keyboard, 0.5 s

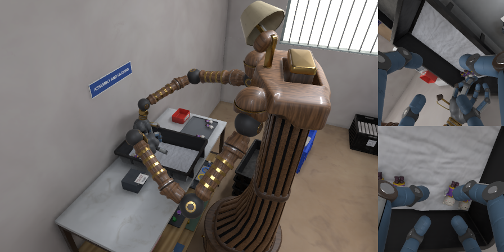R -335 1149 1426, -13 98 -17, -80 -21 -56, 56, tips 0 -38 179, 37 0 179, 1 37 179, -38 0 179. L -189 971 1141, 25 76 60, -38 65 -66, 81, tips 0 51 179, 51 0 179, 0 -50 179, -51 0 179. Base. Camera 2067, 0 58 82, 100 0 0

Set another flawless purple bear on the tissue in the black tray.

R> d90 r40 w60 i6 q28 j2 x1
